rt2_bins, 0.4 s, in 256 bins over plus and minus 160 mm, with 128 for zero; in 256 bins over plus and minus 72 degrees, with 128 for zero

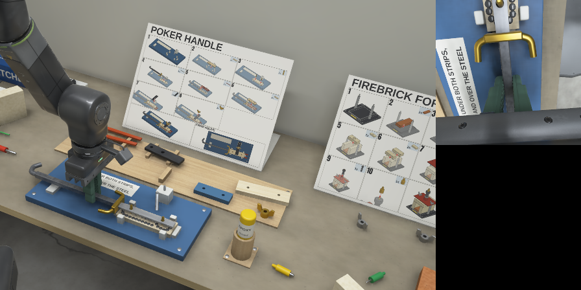R 311 -277 42, 0 0 -100, -82 58 0, 12. Base. Camera -494 -298 772, 77 -24 -59, -23 -97 10

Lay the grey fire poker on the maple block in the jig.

0 128 128 123 128 128 128 205 128 128 128
